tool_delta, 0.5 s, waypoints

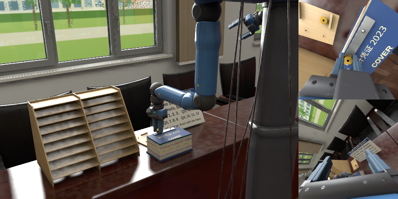R 493 153 1732, -73 51 44, 66 69 29, 94. L 26 625 1454, 0 100 0, 76 0 -65, 25. Base. Camera 1509, -1 30 95, 100 3 0

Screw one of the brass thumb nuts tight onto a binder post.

R500500500 L500500500500500624494 B500500500
